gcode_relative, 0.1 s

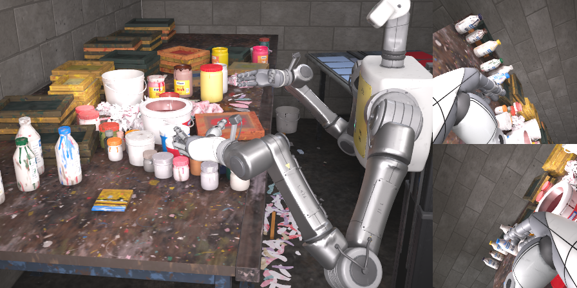R 460 -339 285, 34 94 9, 94 -33 -8, 104, tips 9 -10 133, 25 112 135, 7 113 135, -11 113 131. L 568 258 310, 16 -98 10, -95 -12 28, 104, tips 9 10 133, 25 -112 135, 7 -113 135, -11 -113 131. Camera 367 1480 761, 12 -92 -37, -99 -13 -1

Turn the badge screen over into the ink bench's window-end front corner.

T1 G91 G1 X0.2 Y0.0 Z0.3
T1 M100 (thumb) 1.0 5.0 1.0
T1 M100 (index) 0.0 4.0 -1.0
T1 M100 (middle) 0.0 1.0 0.0
T2 G91 G1 X0.0 Y0.1 Z0.0
